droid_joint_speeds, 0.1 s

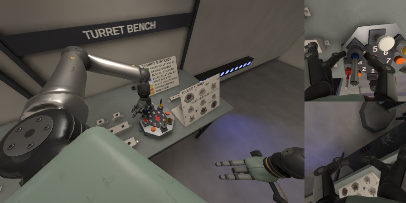R joints 112 60 -123 134 -70 0 40, 372 -264 202, -3 5 -100, -51 86 6, 18, tips 0 -19 129, 23 102 129, 0 17 131, -23 102 129. L joints 93 57 -116 110 -69 -6 -77, 454 318 123, -1 2 -100, 77 -64 -2, 45, tips 0 32 145, 23 -93 137, 0 -31 147, -23 -92 137. Torso joints 849. Base. Head 32 50. Camera 120 41 751, 54 35 -77, 54 -84 0

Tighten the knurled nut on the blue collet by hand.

[0.01, 0.01, 0.00, 0.00, 0.00, 0.01, 0.00, 0.86, 0.000, 0.000, 0.000, 0.000, 0.000, 0.000, 0.000, 0.000, 0.000, 0.000, 0.000, 0.000, 0.00, 0.00, 0.01, -0.01, -0.02, 0.03, 2.01, 0.64, 0.000, 0.000, 0.000, 0.000, -0.026, -0.027, 0.000, 0.000, 0.000, 0.000, 0.000, 0.000, -0.003, 0.000, 0.000, 0.00, 0.00, 0.00]
